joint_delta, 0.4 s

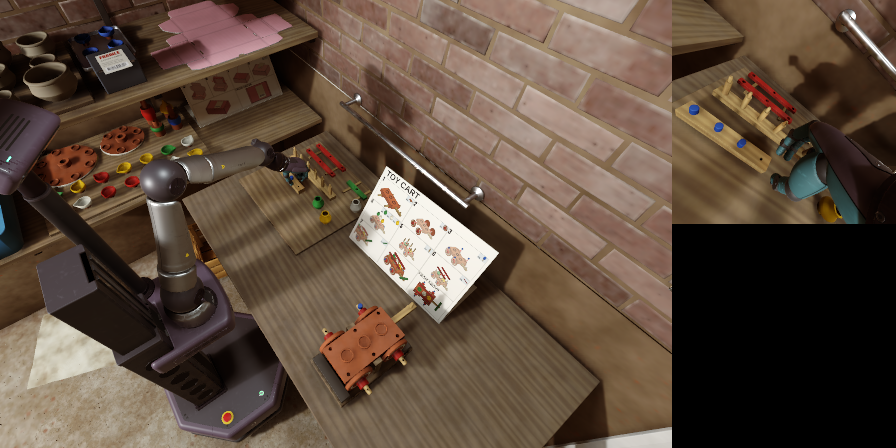R joints -38 23 -14 95 -18 29 37, 572 217 895, 1 0 -100, 100 4 1, 26, tips 15 26 125, 24 67 125, 7 67 125, -10 40 66, -22 40 59. Torso joints 524. Base. Camera 169 -610 1865, 34 48 -81, 81 -58 -1

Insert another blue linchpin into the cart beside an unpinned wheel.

R426594474420483517603501i500500500m500500500r500500500l500500499 B500500500
